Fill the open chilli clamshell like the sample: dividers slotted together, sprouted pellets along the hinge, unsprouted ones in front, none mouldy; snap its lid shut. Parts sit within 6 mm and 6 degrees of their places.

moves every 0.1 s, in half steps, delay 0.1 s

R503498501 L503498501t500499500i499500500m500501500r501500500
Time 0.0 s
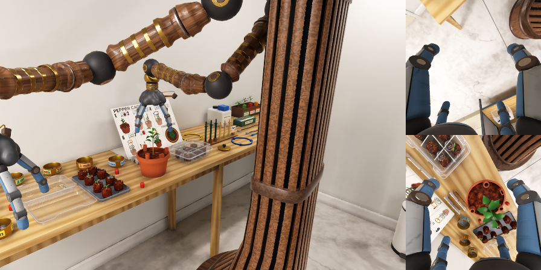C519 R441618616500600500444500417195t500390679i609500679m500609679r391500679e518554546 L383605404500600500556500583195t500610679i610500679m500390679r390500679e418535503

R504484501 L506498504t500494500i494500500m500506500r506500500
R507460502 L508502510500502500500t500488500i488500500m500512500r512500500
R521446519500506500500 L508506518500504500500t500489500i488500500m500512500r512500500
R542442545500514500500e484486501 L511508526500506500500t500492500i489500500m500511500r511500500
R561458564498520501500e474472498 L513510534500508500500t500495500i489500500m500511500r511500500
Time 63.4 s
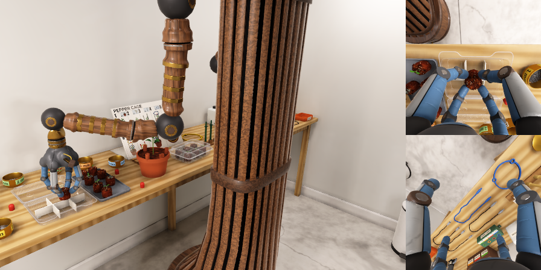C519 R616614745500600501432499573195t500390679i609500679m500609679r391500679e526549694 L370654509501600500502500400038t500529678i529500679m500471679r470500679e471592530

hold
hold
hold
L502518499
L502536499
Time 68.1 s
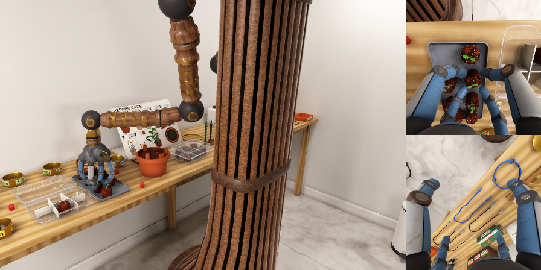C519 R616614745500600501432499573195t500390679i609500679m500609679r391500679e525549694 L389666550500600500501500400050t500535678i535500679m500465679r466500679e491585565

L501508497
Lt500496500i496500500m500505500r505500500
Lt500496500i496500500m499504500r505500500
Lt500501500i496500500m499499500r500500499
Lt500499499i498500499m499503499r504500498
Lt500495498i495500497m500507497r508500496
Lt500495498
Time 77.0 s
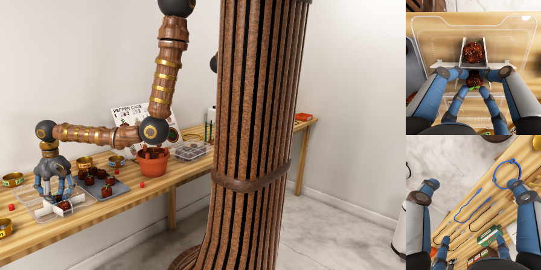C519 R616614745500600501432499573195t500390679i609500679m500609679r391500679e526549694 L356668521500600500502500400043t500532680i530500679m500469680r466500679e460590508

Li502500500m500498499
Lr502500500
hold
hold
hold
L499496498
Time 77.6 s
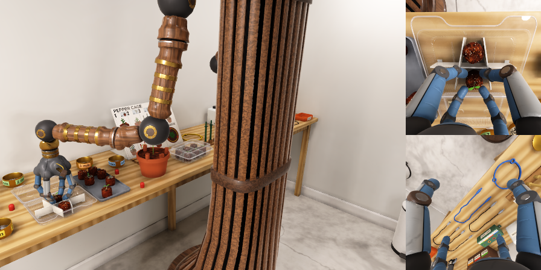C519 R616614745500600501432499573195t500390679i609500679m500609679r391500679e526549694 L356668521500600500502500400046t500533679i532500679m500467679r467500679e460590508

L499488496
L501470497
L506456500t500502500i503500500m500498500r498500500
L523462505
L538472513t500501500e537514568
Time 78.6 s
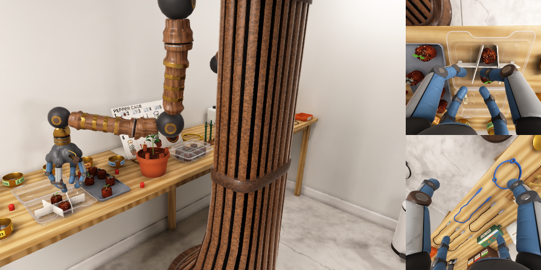C519 R616615745500600501432499573195t500390679i609500679m500609679r391500679e526549694 L369656526499600501502501400050t500535679i535500679m500465679r465500679e471592536

L552502517
L567502526
L585502535
L595502539
L595502539
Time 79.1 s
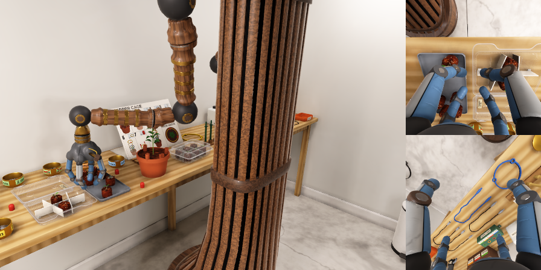C519 R616614745500600501432499573195t500390679i609500679m500609679r391500679e526549694 L387656533499600501502501400050t500535679i535500679m500465679r465500679e484586562

L577502530
L554502518e545478529
L528502508
hold
hold
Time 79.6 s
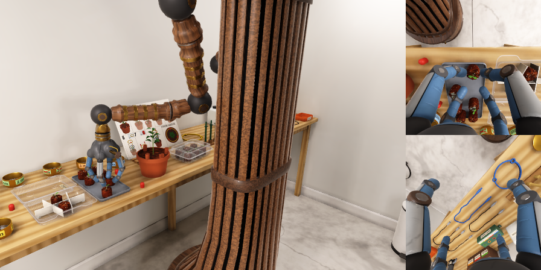C519 R616615745500600501432499573195t500390679i609500679m500609679r391500679e525549694 L402656539499600500502500400050t500535679i535500679m500465679r465500679e499579576

hold
hold
hold
hold
L500500500
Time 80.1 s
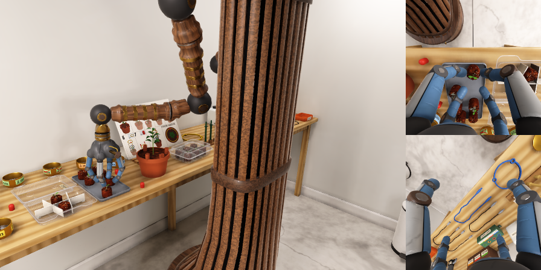C519 R616615745500600500432499573195t500390679i609500679m500609679r391500679e525549694 L402656540500600500502500400050t500535679i535500679m500465679r465500679e499579576

hold
hold
hold
L501516496
L501532496
L501538496
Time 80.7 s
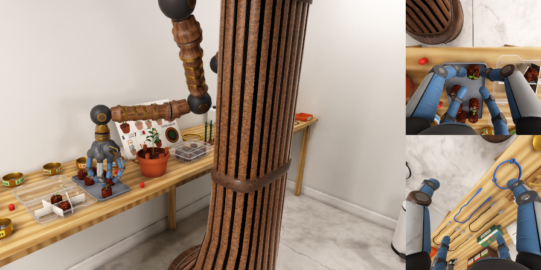C519 R616615745500600501432499573195t500390679i609500679m500609679r391500679e525549694 L402658540500600500502500400050t500535679i535500679m500465679r465500679e499579576

L501536496
L501532496
L501526497t500497500i498500500m500503500r502500500
L499514498t500495500i496500500m500505500r505500500
L499506498t500495500i496500500m500505500
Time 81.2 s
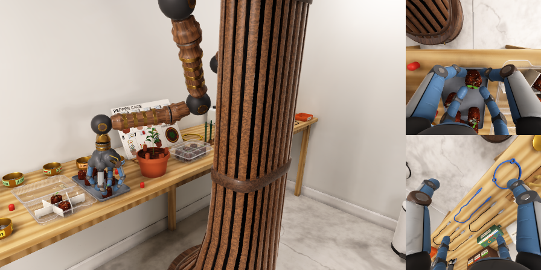C519 R616615745500600501432499573195t500390679i609500679m500609679r391500679e525549694 L402667539500600500502500400049t500534679i535500679m500465679r465500679e498579575

L499502498t500495500i495500500m500506500r505500500
Lt500495500i495500500m500501500r500501500
Lt500499500i495500500r499500500
Lt500498499i498500499m500504498r503500499
Lt500496498i496500498m500509497r508500498
Lt500496498i497500498m500508497r507500498
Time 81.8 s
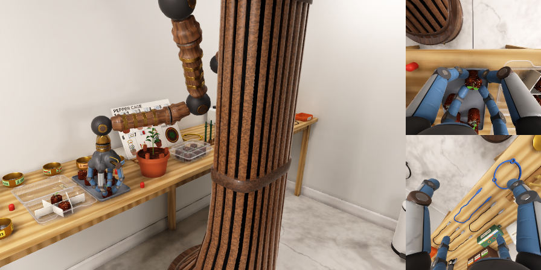C519 R616615745500600501432499573195t500390679i609500679m500609679r391500679e525549694 L402668539500600500502500400039t500528679i529500679m500470679r469500679e498579574

L501496497m500506498r505499498
L501478497i496500498
L499456496m499506498
L484434488
L468426479
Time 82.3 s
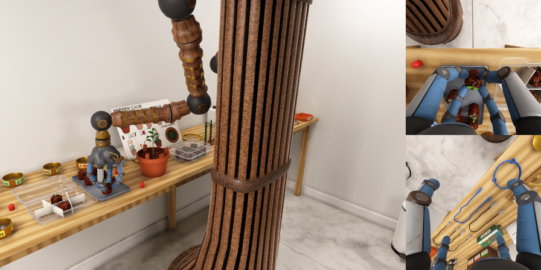C519 R616615745500600501432499573195t500390679i609500679m500609679r391500679e525549694 L401661539500600500502500400038t500528679i529500679m500470680r470500679e498579575

L440450463m499507497r506500497e448532450
L417482451502500499500t500496498i495500498m499508497
L406498444
L409500446
L424500453
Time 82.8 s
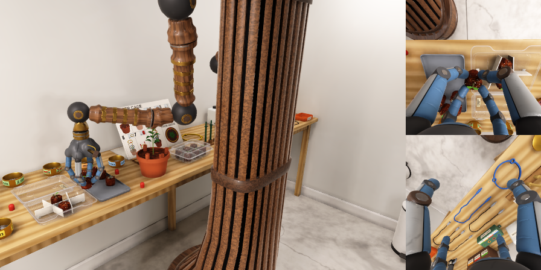C519 R616614745500600500432499573195t500390679i609500679m500609679r391500679e525549694 L382652529500600500502500400038t500528679i529500679m500470679r470500679e483587561

L436500460e451520396
L440498465e457516386
L448500469
L462504473
L467502475e472494381
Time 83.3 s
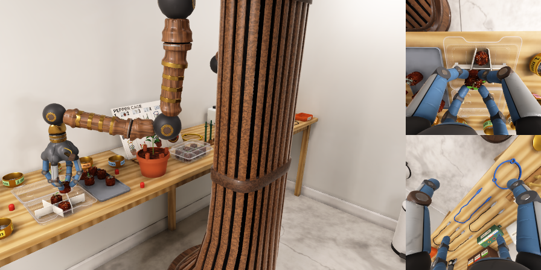C519 R616615745500600500432499573195t500390679i609500679m500609679r391500679e526549695 L365652520501600499502499400038t500528679i529500679m500470679r470500679e469592529

L465500478e466486395
L461500477e459482412
L445500467e442474414
L430500460e425466413
L435504462e433468436
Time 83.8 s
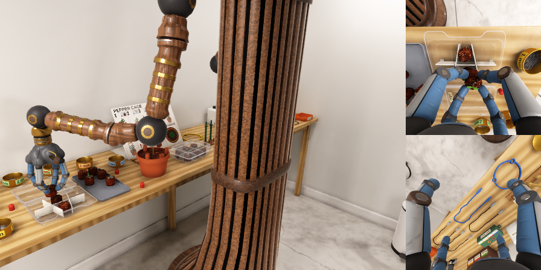C519 R616615745500600500432499573195t500390679i609500679m500609679r391500679e526549694 L353652512501600499502499400038t500528679i529500679m500470679r470500679e458588501

L456514474e455478466
L477514487e479490488
hold
hold
hold
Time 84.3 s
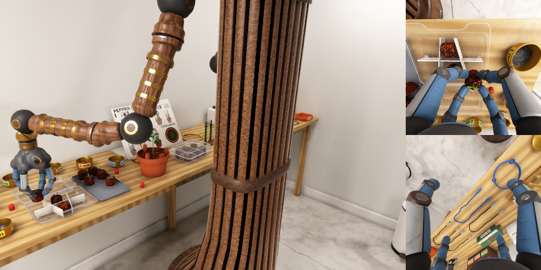C519 R616614745500600501432499573195t500390679i609500679m500609679r391500679e526549694 L345655508500600500502500400038t500528679i529500679m500470679r470500679e448583492

L502514499
L502532499
L503540501
L503538503
L506528506
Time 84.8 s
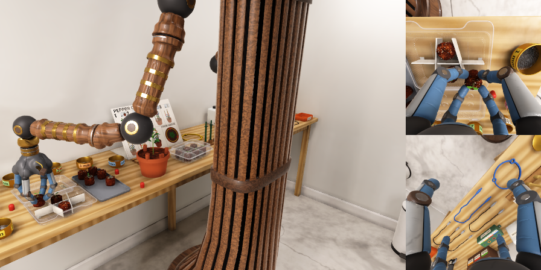C519 R616614745500600501432499573195t500390679i609500679m500609679r391500679e526549694 L345662508500600500502500400038t500528679i529500679m500470679r470500679e448583492

L511514507
L511504509
L511500509
L508500506
L502500499
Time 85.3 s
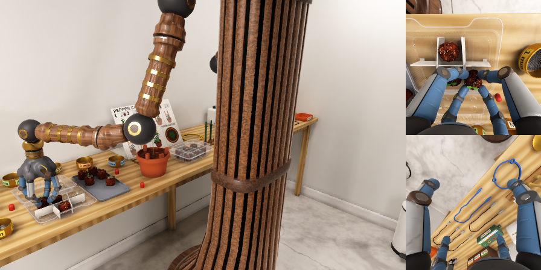C519 R616614745500600501432499573195t500390679i609500679m500609679r391500679e526549694 L347665511500600501502501400038t500528679i529500679m500470679r470500679e450585494

L496500493e492498502
L491500486
L489500487
L490500489
L496500493
